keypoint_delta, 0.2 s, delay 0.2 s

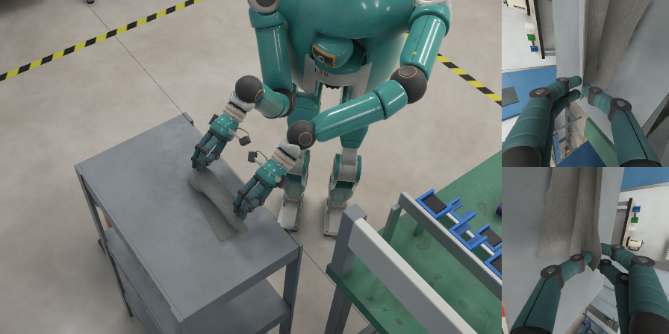R -120 1195 975, -52 61 -60, -39 -80 -46, 0, tips 0 2 144, 12 24 145, -12 12 148. L -8 1194 829, -59 62 -52, 47 79 40, 0, tips 0 1 145, 12 -13 148, -12 -14 148. Camera 2152, 1 78 63, 100 -1 0

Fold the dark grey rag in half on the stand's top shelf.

R507472505499499500499499500t500512493i500496499m500483493 L507472504499499498499498498t500485492i500515494m500515494
